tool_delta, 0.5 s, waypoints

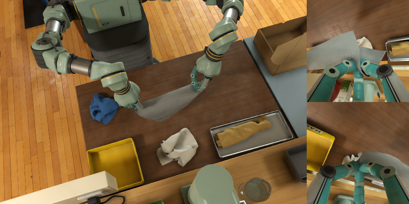R -137 900 401, 16 99 0, 95 -15 27, 1, tips 0 -7 145, 6 7 145, -6 7 145. L 111 901 474, -28 91 -29, 85 38 37, 0, tips 0 7 148, 2 -6 147, -7 -2 148. Base. Camera 1953, -7 91 42, 100 7 0

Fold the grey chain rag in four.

R500500499500500500499t500511494i496494498m504494498 L498500500500500502533t500474482i474519476m531516475 B500500500
